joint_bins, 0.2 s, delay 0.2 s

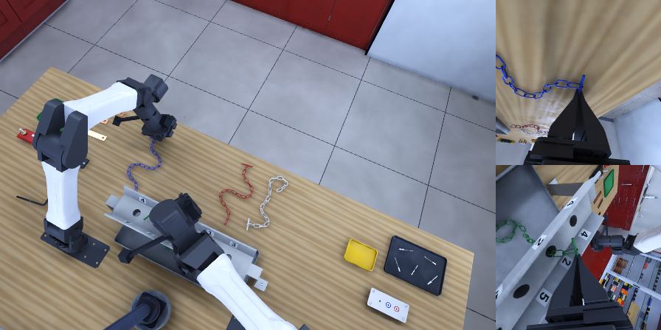R joints 68 -13 119 23 105 84, 210 76 993, 52 61 -60, 15 63 76, 2. L joints 2 31 89 56 71 -77, 465 267 813, 6 -33 -94, 99 17 0, 2. Camera 54 -198 1788, 42 14 -90, 42 -90 6

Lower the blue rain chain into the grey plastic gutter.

128 125 135 124 128 128 59 128 128 128 128 128 128 0
